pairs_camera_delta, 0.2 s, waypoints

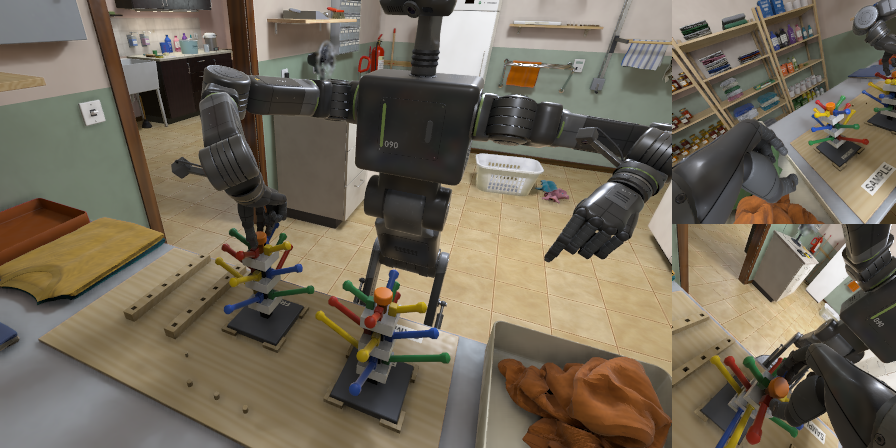R -157 23 741, -2 87 50, 23 -48 84, 34, tips 15 22 124, 24 71 125, 6 72 125, -10 40 66, -22 39 60. L 359 45 596, -44 77 47, 60 -14 78, 18, tips 15 -24 124, 16 -70 125, 6 -44 74, -10 -40 66, -22 -39 60. Base. Camera 644, 2 -86 -50

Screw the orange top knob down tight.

R: position x=-2 y=+0 z=+1 rotation rx=+0.1 ry=-2.6 rz=-1.5 grip=+1 thumb thumb_x=-1 thumb_y=+1 thumb_z=+0 index index_x=+0 index_y=+0 index_z=+0 middle middle_x=+0 middle_y=-1 middle_z=+0 ring ring_x=+0 ring_y=+0 ring_z=+0 little little_x=+0 little_y=+0 little_z=-1 | L: position x=-1 y=+0 z=+0 rotation rx=-0.1 ry=+0.0 rz=+0.0 grip=-1 thumb thumb_x=+0 thumb_y=+0 thumb_z=+0 index index_x=+0 index_y=+0 index_z=+0 middle middle_x=+0 middle_y=+0 middle_z=+0 ring ring_x=+0 ring_y=+0 ring_z=+0 little little_x=+1 little_y=+0 little_z=-1 | base forward=+0 left=+0 turn_left=+0.0
